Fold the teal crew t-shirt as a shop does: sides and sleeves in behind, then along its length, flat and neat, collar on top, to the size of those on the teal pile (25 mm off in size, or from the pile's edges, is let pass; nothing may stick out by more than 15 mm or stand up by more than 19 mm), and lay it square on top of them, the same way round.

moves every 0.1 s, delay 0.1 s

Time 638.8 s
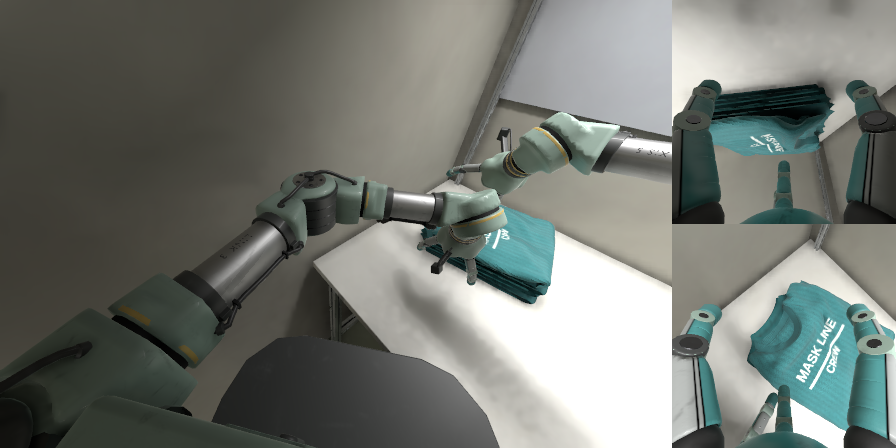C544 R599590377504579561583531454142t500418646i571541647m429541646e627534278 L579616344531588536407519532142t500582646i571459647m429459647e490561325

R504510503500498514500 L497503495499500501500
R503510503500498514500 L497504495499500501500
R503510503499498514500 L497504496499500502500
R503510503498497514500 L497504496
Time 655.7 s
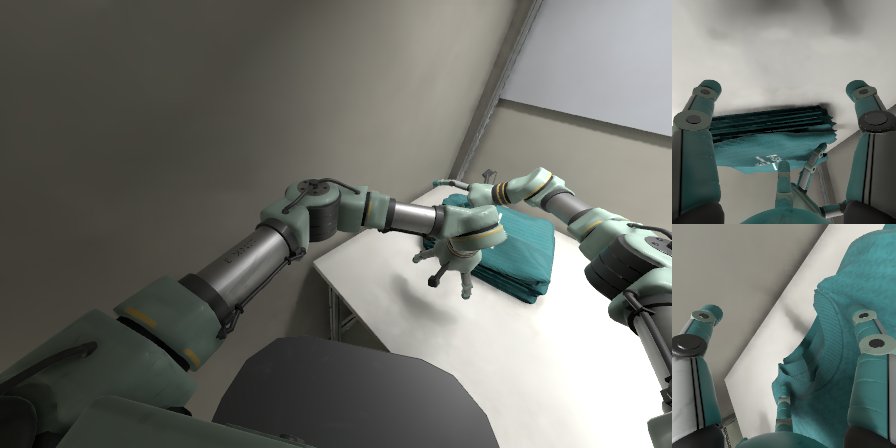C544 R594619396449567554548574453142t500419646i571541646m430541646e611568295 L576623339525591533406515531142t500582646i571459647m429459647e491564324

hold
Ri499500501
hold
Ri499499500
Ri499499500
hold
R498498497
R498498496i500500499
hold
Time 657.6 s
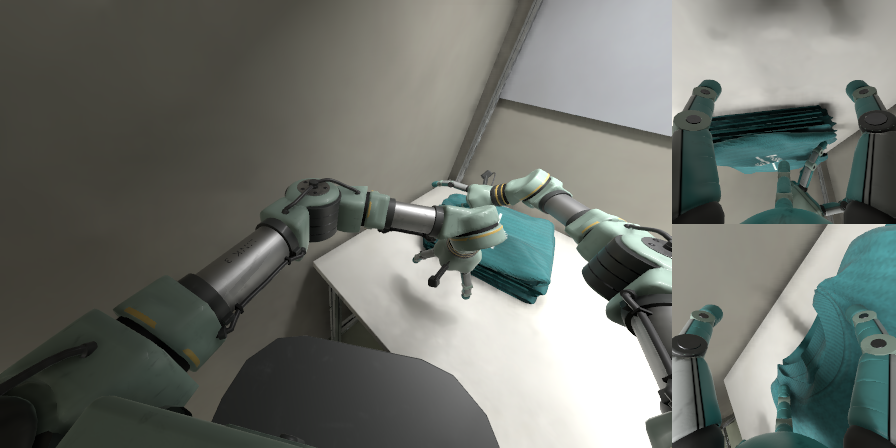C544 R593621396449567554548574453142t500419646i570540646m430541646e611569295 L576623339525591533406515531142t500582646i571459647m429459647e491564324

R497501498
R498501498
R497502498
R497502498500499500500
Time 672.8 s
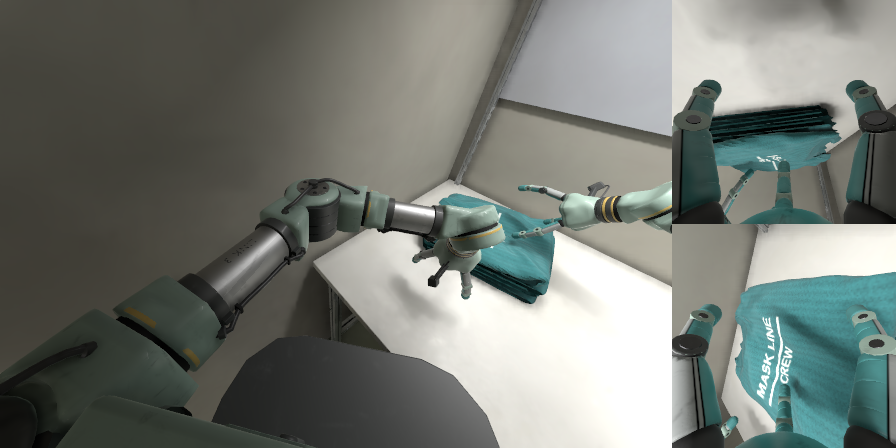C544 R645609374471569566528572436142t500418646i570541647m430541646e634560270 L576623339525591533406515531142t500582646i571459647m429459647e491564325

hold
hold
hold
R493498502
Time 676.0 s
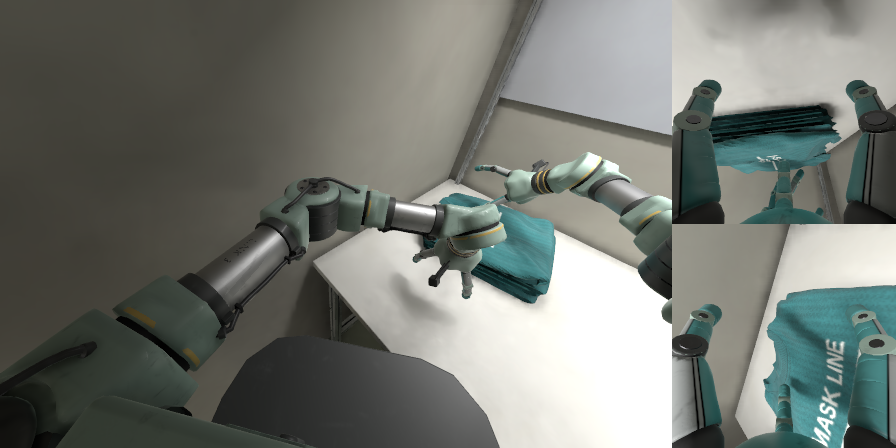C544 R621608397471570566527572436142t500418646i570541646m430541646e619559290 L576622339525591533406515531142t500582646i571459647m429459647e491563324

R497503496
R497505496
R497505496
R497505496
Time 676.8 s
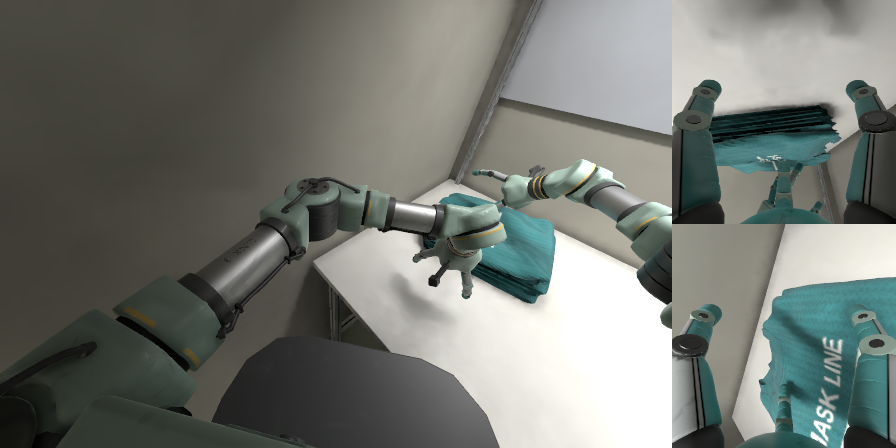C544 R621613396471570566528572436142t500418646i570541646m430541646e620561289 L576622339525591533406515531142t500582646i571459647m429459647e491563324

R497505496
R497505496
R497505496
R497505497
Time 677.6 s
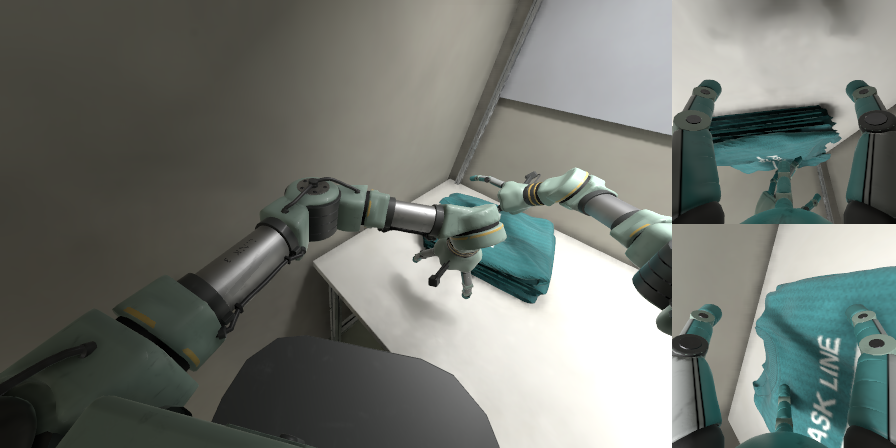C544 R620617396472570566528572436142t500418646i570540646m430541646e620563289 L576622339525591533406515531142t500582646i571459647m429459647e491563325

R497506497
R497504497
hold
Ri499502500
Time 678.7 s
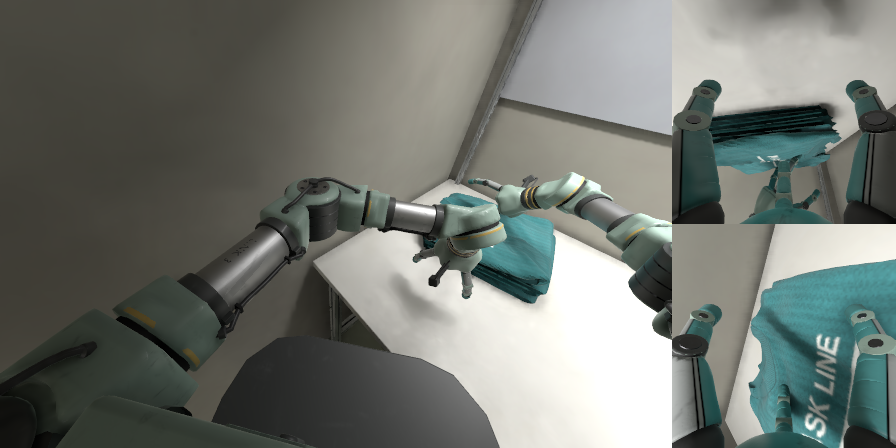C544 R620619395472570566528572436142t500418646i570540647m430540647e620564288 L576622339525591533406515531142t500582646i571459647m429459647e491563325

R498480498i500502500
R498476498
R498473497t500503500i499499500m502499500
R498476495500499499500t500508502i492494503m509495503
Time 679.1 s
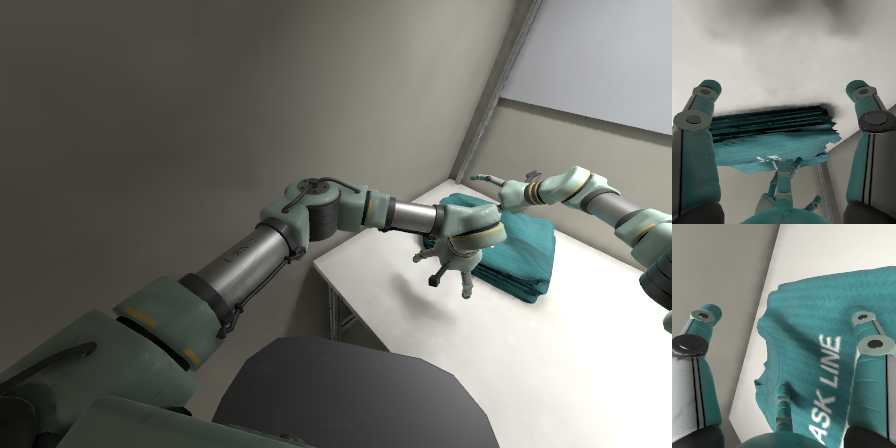C544 R620613395472570566528572436142t500418646i570542647m429540646e621560287 L576622339525591533406515531142t500582646i571459647m429459647e491563324

R500481492500498499500t500505500i498497500m504498500
R501486488499496499500t500503500i498497499m503499499
R502489486499496500500t500504501i496497501m505497501
R501490485499495500500t500517503i478487504m522488504
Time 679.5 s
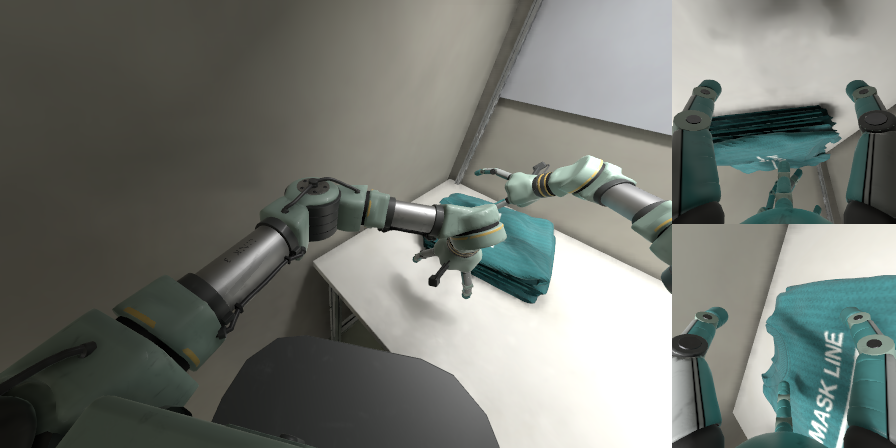C544 R621608393471570565530571436135t500425647i565538647m435537647e624557285 L576622339525591533406515531142t500582646i571459647m429459647e491563325

R502491483499495499500t500503499i497498499m503498499
R502492482499494499500t500499499m499501498
R502493480499494499500t500496498i506504497m494503497
R503493479499493499500t500501499i501501498
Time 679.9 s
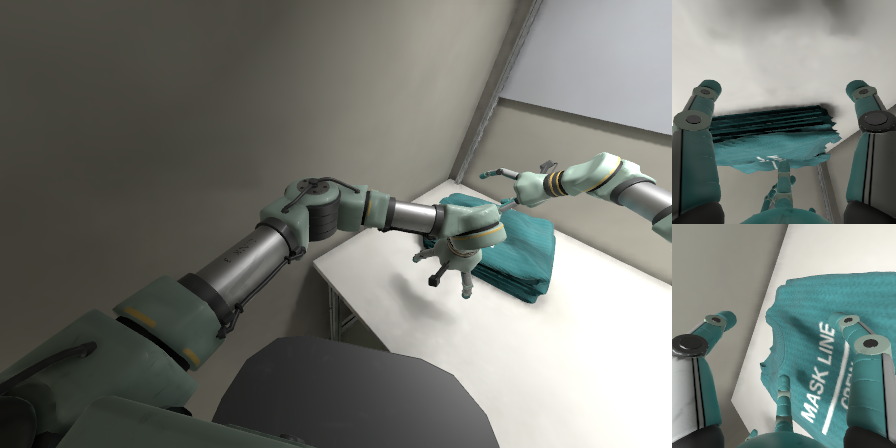C544 R622606388467571562534570438121t500430647i559534648m442534648e627556281 L576622339525591533406515531142t500582646i571459647m429459647e491563325

R504493478499493499500t500505499i497499499m502498499
R505494477499492499500t500505500i497498500m503498500
R504495476499492499500t500507501i494496501m506497501
R505495475498492499500t500518501i479488501m520489501
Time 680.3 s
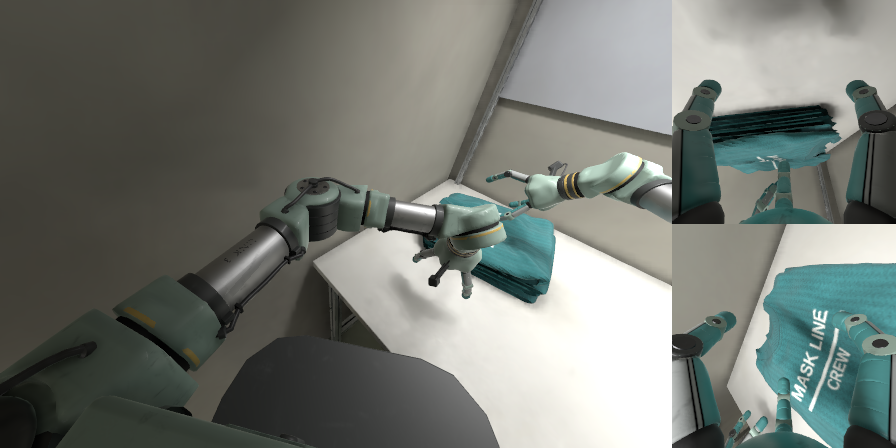C544 R624604381463572559540569440115t500435647i557533647m444532647e631555276 L576622339525591533406515531142t500582646i571459647m429459647e491563325

R504495475498491499500t500502500i496498500m503498500
R505496474498491498500t500498499i500500499m500500499
R504497474498491498500t500495499i503502499m497502499
R505498473498491499500t500501499i500500499m500500499
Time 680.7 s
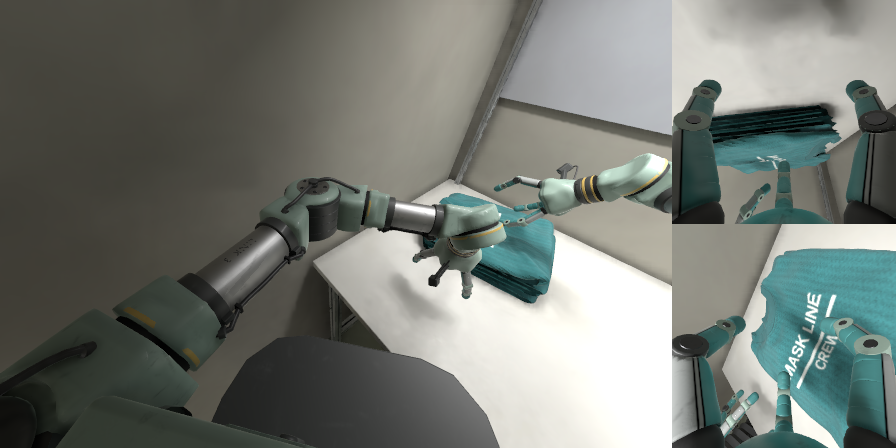C544 R626603373459574553547567443100t500440647i549529647m451528647e634553272 L576622339525591533406515531142t500582646i571459647m429459647e491563325

R505498474498491499500t500505500i497498500m503498500
R506498474499491499500i497498500m503498500
R505498475499491499500t500512500i487493499m513493499
R505499475499492499500t500503500i497498500m503499500
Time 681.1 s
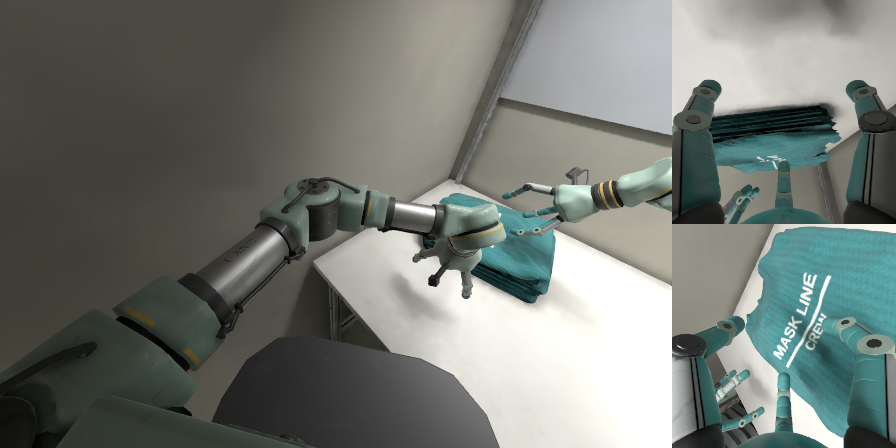C544 R628603364454575547554566448089t500446647i545526647m455526647e636553267 L576622339525591533406515531142t500582646i571459647m429459647e491564325

R504500476498492499500t500502500i496498500m504498500
R504501476498492498500t500501500i499499500m501499500
R504501477498492498500t500507500i490494499m510494499
R503502478499493499500t500503500i497498500m503498500
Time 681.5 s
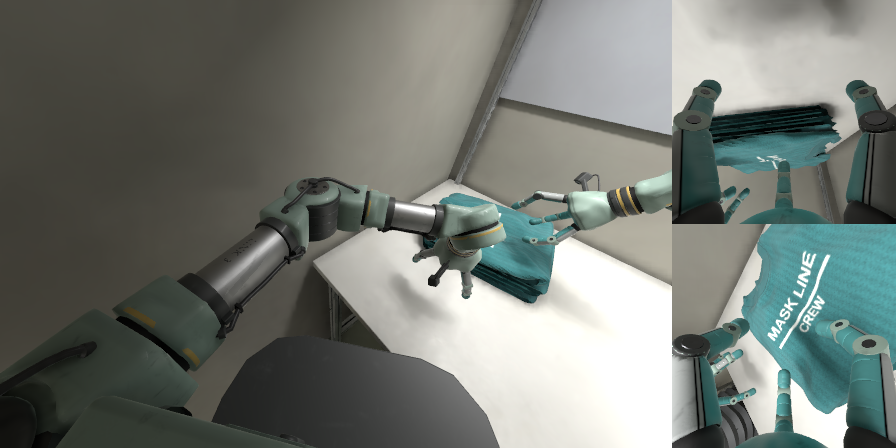C544 R630604357452577542559564451081t500449647i541524647m459524647e638553264 L576622339525591533406515531142t500582646i571459647m429459647e491564325

R503502480499493499500t500505500i497498500m503498500
R503503481499494499500t500502500i499499500m501499500
R502503483499494499500t500507499i491495498m509495498
R502504484499495499500t500504500i499500500m501500500
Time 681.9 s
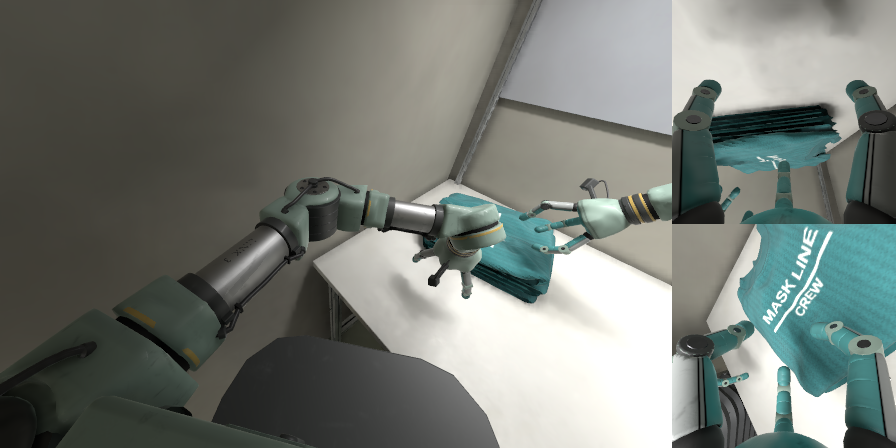C544 R631605351449578537564563455069t500455647i536521646m464521646e640553261 L576622339525591533406515531142t500582646i571459647m429459647e491564325

R502505485499495499500t500508499i492495499m508495499
R501507487499496499500t500501500i504502501m496502501
R501508489499496500500
hold
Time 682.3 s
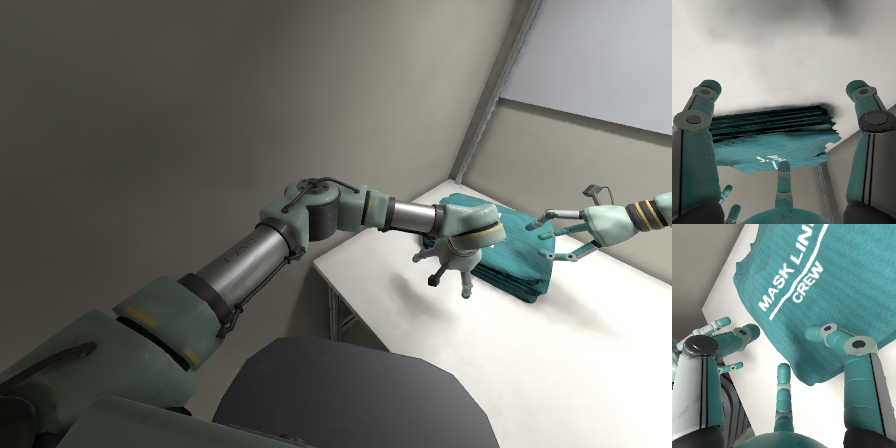C544 R632608346448579534566562458059t500461646i532518646m468518646e640554259 L576622339525591533406515531142t500582646i571459647m429459647e491564325

hold
R498499498
hold
hold
hold
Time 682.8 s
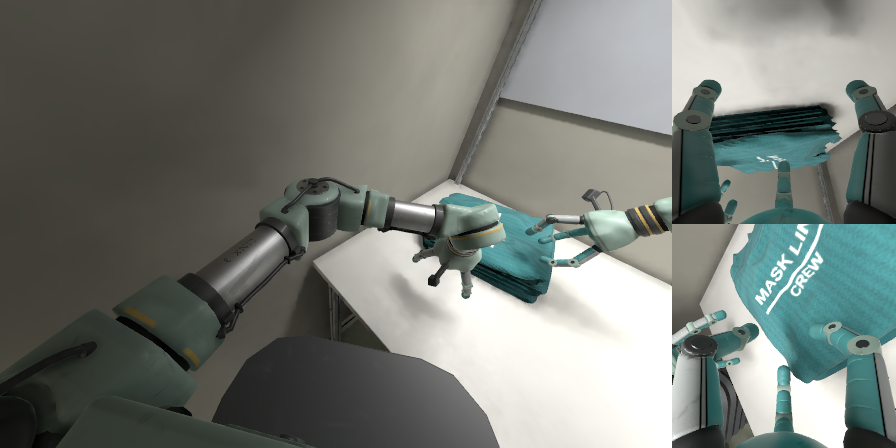C544 R633609345447579532567562459065t500460646i535520646m465520647e640554259 L576622339525591533406515531142t500582646i571459647m429459647e491564325

hold
R499498499
R499498500
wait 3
R499499499
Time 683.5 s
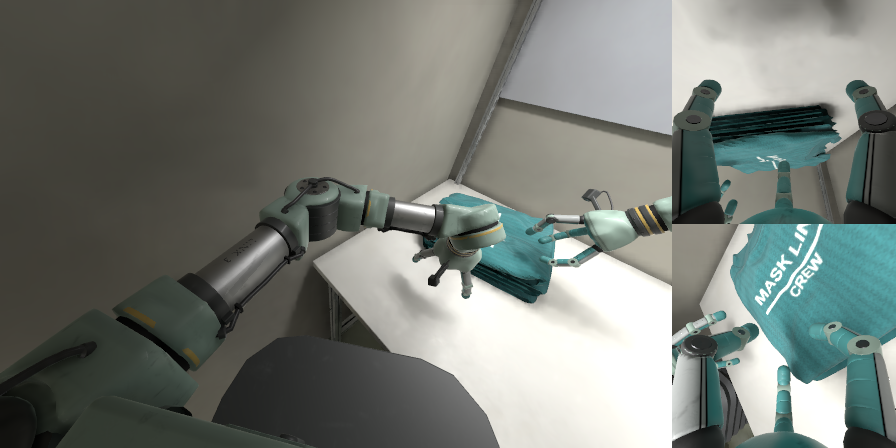C544 R633609345447579532567562459065t500460646i535520646m465520647e640554259 L576622339525591533406515531142t500582646i571459647m429459647e491564325

R499501498500500499500
R499503498
R498505498
R498506498
R498506498
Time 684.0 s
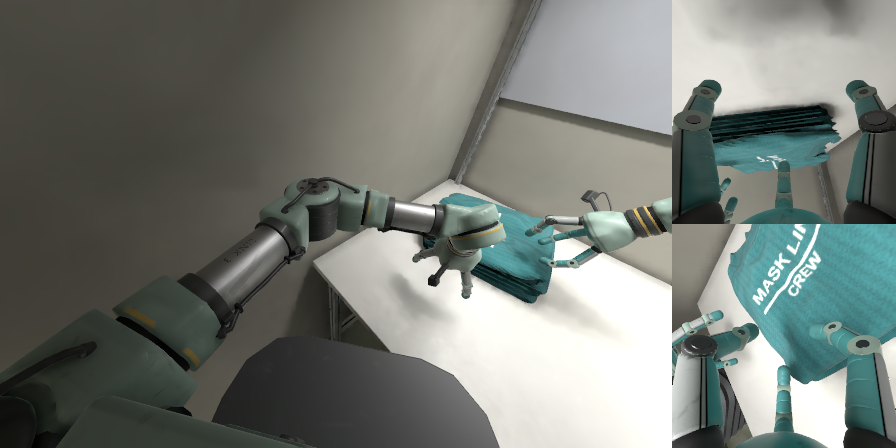C544 R633611345448579532567561459065t500460646i535520646m465520647e640555259 L576622339525591533406515531142t500582646i571459647m429459647e491564325

R499506498
R499506498
R499505498
R499505498
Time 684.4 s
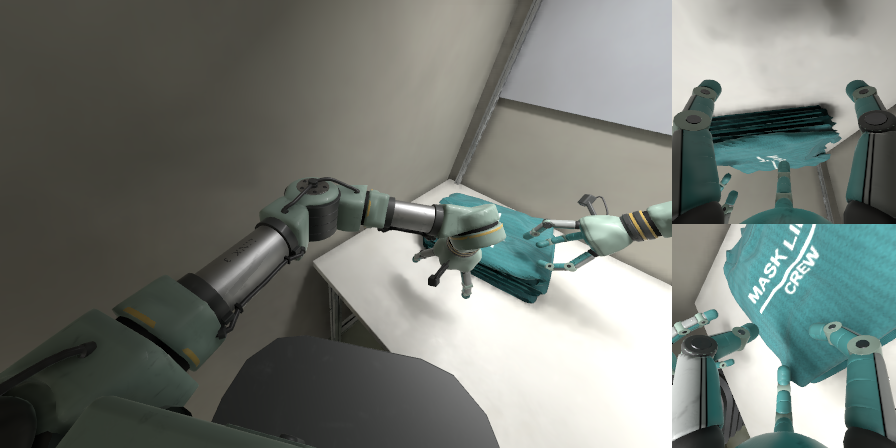C544 R633613345448579532567561459065t500460646i535520646m465520647e640556259 L576622339525591533406515531142t500582646i571459647m429459647e491564325

R499505498
R499506498
R499506498
R499506498
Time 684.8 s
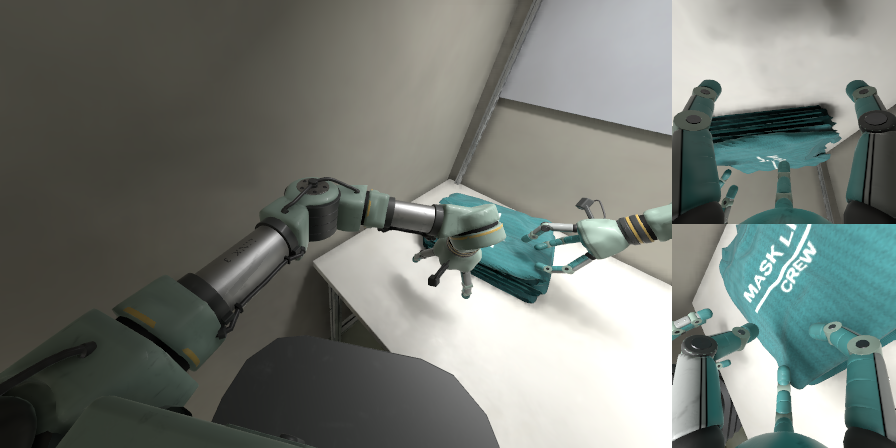C544 R633616344448579532567561459065t500460646i535520646m465520647e640557259 L576622339525591533406515531142t500582646i571459647m429459647e491564325

R499505498
R499506498
R499506498
R499506498
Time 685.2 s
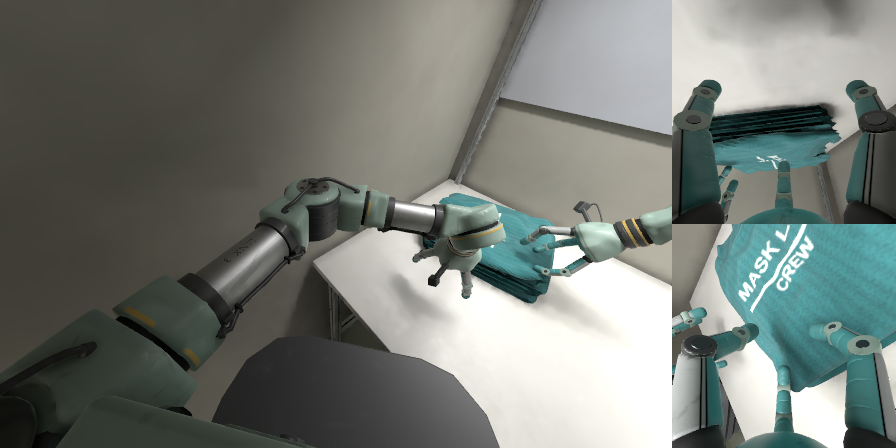C544 R634619344448579532567561459065t500460646i535520646m465520647e640558259 L576622339525591533406515531142t500582646i571459647m429459647e491564325

R499505498
R499505498
R498506498
R498506498
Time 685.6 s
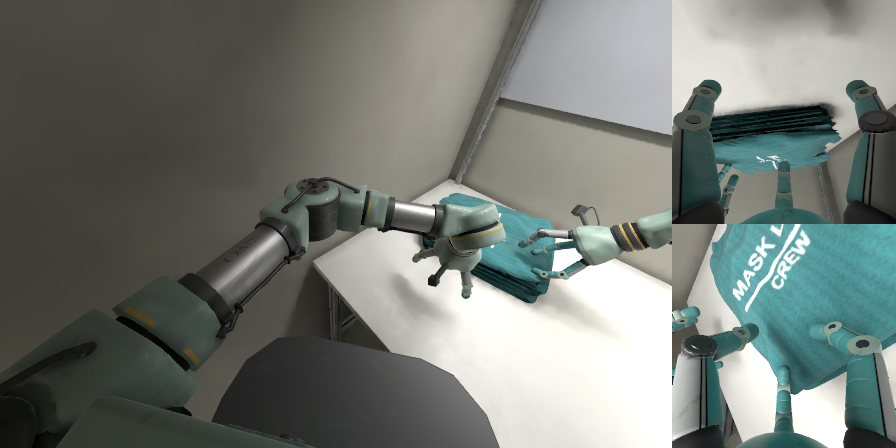C544 R634621344448579532567561459065t500460646i535520646m465520647e640559260 L576622339525591533406515531142t500582646i571459647m429459647e491564325

R498506498
R499505498
R499503498
hold
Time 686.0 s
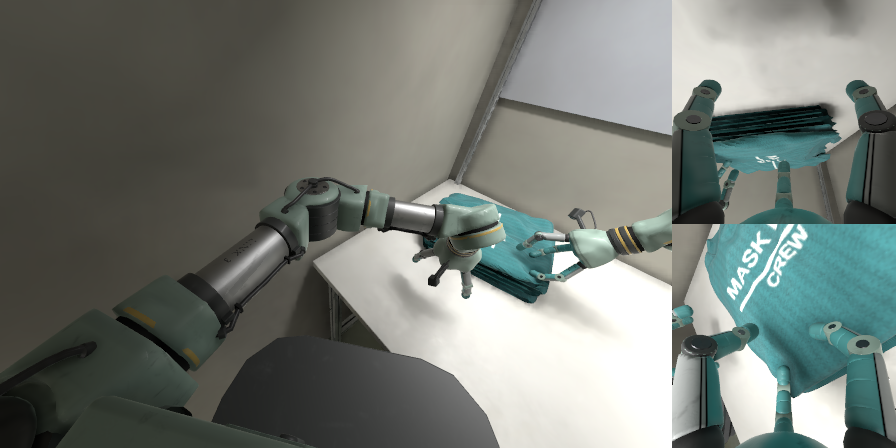C544 R634623344448579532567561459065t500460646i535520646m464520646e640561260 L576622339525591533406515531142t500582646i571459647m429459647e491564325

Rm500501500
hold
Ri500501500
Rm500502500
R498497499i500502501
R498494499
R498488499m499502501e499493505
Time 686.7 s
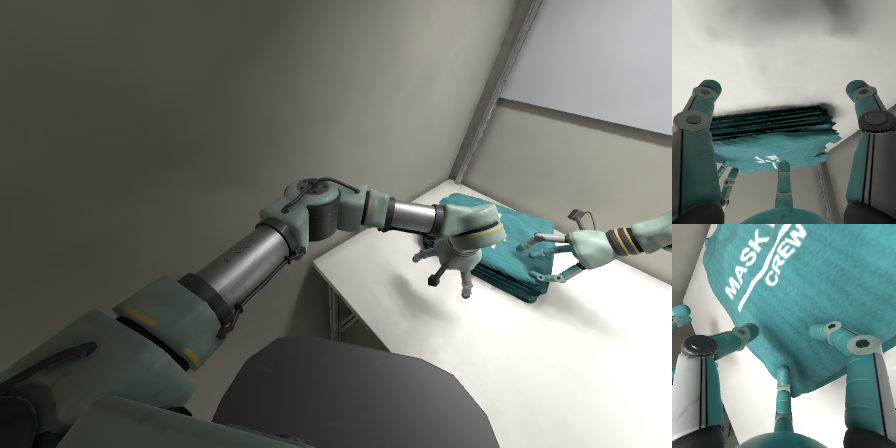C544 R634623344448579532567561459065t500460646i535520647m465520646e640560260 L576622339525591533406515531142t500582646i571459647m429459647e491564325

R499483499
R499476499
R498472499t500498501i502500500m499501500
R494471502501501497500t500497500i503500499m498501499
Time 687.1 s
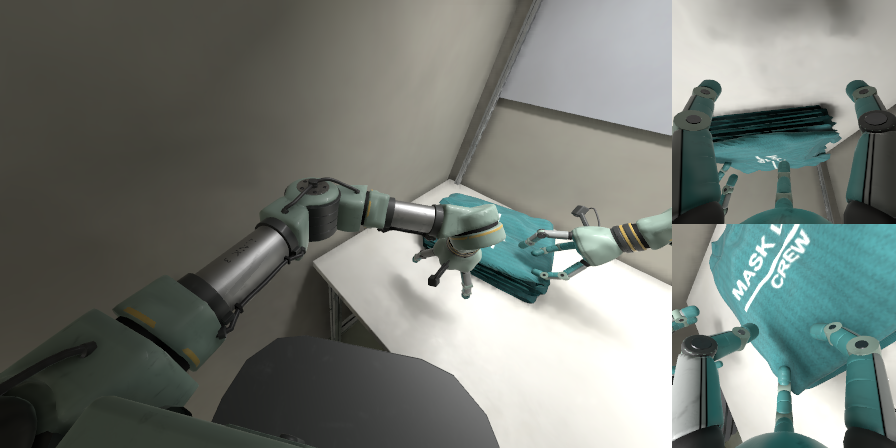C544 R634617344448579532567561459067t500459646i536521647m464522647e640557259 L576623339525591533406515531142t500582646i571459647m429459647e491564325

R489472507502502492500t500498500i501500499m499500499
R485475511503502488500t500495500i504502500m496501500
R483476514504502486500t500498500i502501500m498500500
R483476514504502486500t500494500i505503500m495503500
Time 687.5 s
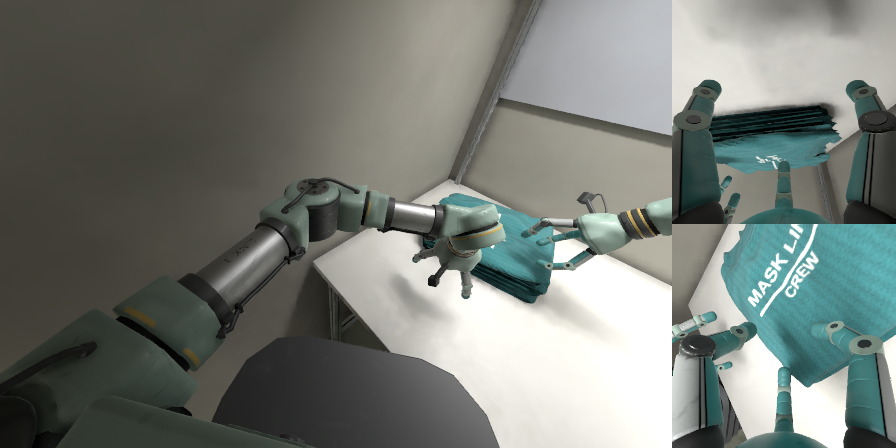C544 R631609347457583535573555459074t500455647i539522647m461522647e641552257 L576623339525591533406515531142t500582646i571459647m429459647e491564325

R483476515504503486500t500499500i502501500m498501500
R483476514504503486500t500494500i506503500m494503500
R483476514504503486500t500499500i502501500m498501500
R483477513504503486500t500493500i506504500m494504500
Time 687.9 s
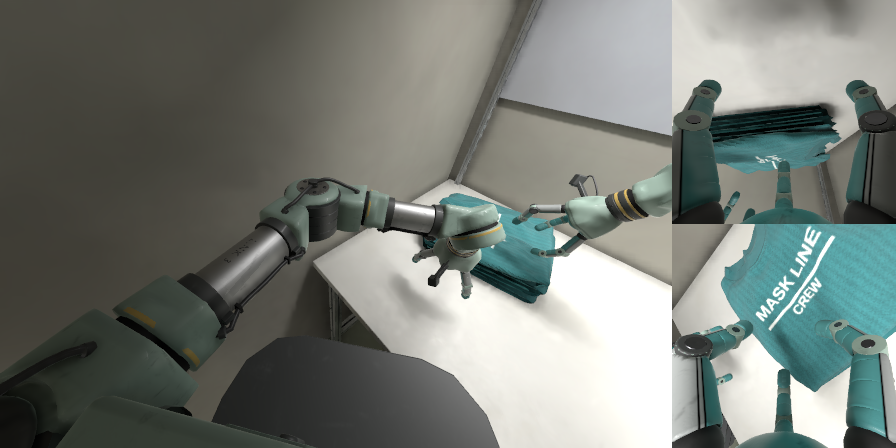C544 R626602352472587540579544459084t500450647i543525647m457525647e641547257 L576623339525591533406515530142t500582646i571459647m429459647e491564325

R484478513504503486500t500498500i501501500m499501500
R484479513504502487500t500492500i506504500m494504500
R485480513504502487500t500498500i502501500m498501500
R485480512504502488500t500493500i507504500m493504500
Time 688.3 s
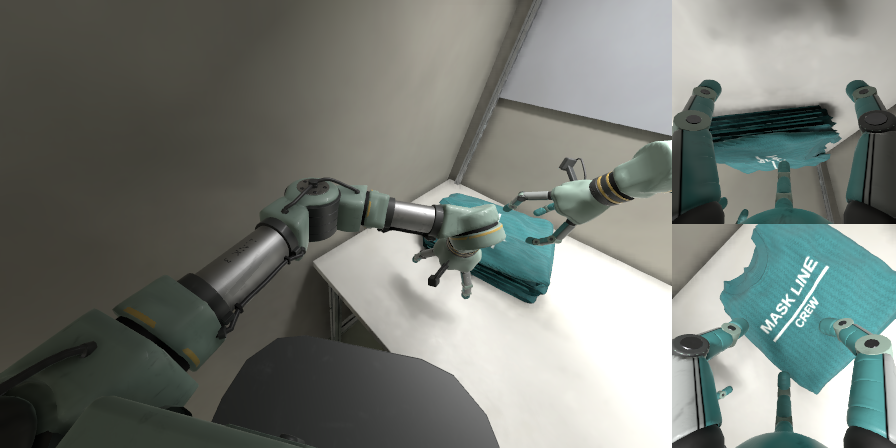C544 R622596357485588544584535458093t500445647i547527647m453527647e639542260 L576623339525591533406515531142t500582646i571459647m429459647e491564325

R486480511503503488500t500499500i502501500m498501500
R486481511503502489500t500493500i507504500m493504500
R487482510503502489500t500499500i501501500m499501500
R487484510503502490500t500492500i507504500m493504500
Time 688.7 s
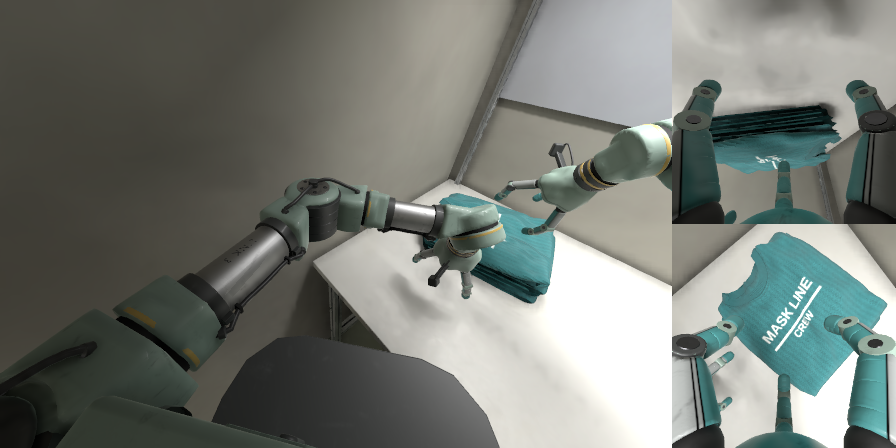C544 R618590361498588548587525457104t500440647i552530647m448530647e636537264 L576623339525591533406515530142t500582646i571459647m429459647e491564325

R488484509503502490500t500499500i501500500m499500500
R489485509502502491500t500492500i507504500m493504500
R489485508502502491500t500498500i500500499m499500500
R490486507502502492500t500492500i507504500m493504500
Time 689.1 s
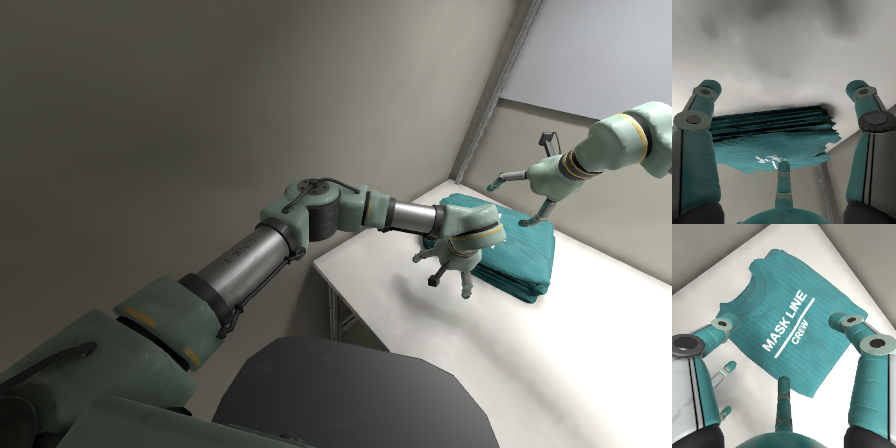C544 R615586364509586551588517456115t500435647i556533647m443533647e633533268 L576623339525591533406515531142t500582646i571459647m429459647e491564325

R490488506502501492500t500498500i501500500m499500500
R492489506502501493500t500492500i508504500m493504500
R492490505502501494500t500498500i501500500m499501500
R493491505502501495500t500493500i507504500m493504500
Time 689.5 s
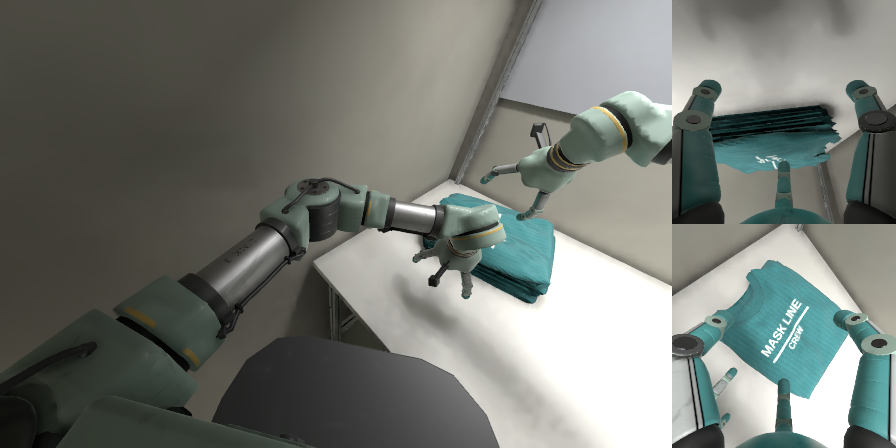C544 R613582367517583552589510455127t500428647i562535647m439535647e630529271 L576623339525591533406515531142t500582646i571459647m429459647e491564325

R494492504501501496500t500498500i501501500m499501500
R495493503501501496500t500493500i507505500m493504500
R495494502501501497500t500498500i501501500m499501500
R496495501501500497500t500494499i506503499m494503499
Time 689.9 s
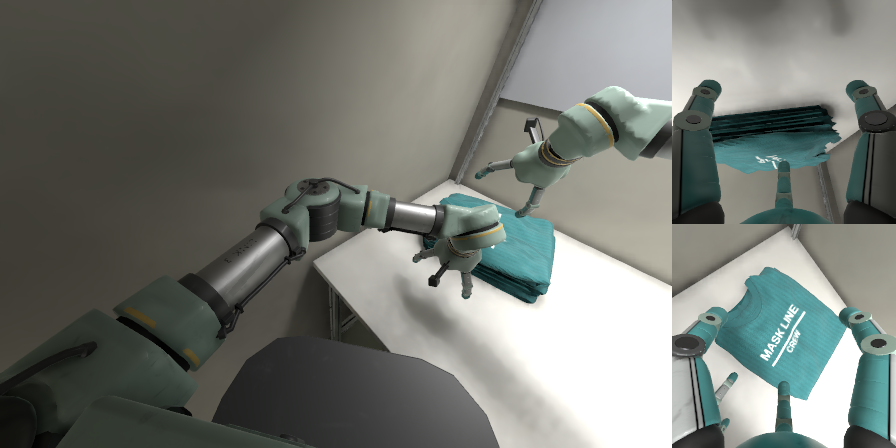C544 R611580368522582553588507454139t500422647i567539647m433539647e628528273 L576623339525591533406515531142t500582646i571459647m429459647e491564325

Rt500497500
R498497500500500499500
Ri501501500
hold
